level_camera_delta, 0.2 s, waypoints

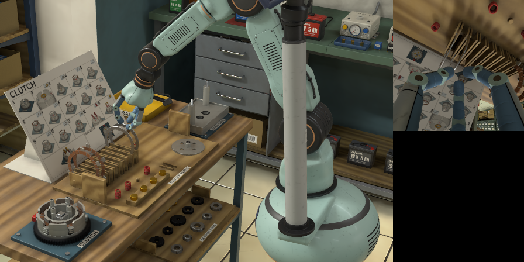R -185 883 1772, -34 92 18, -47 0 -88, 16, tips 0 -16 147, 14 8 147, -14 8 146. Base. Camera 1049, 1 46 89, 100 -3 0

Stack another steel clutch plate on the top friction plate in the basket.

R492525504501500500501t500501500i500500500m500500500 B500500500
